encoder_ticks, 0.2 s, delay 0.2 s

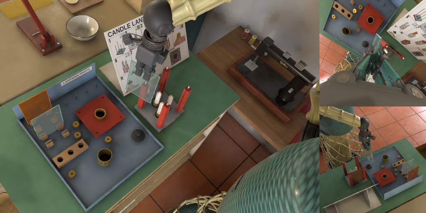R joints 148 25 39 117 -48 -57 47, 630 -87 353, 6 2 -100, 15 -99 -1, 3. Torso joints 724. Base. Camera 356 394 1056, 19 -50 -85, -79 -59 17
3736,2335,2491,3377,1505,1403,2580,3,724,0,0,2048

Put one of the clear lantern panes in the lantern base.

3823,2379,2414,3445,1516,1418,2721,0,724,0,0,2048
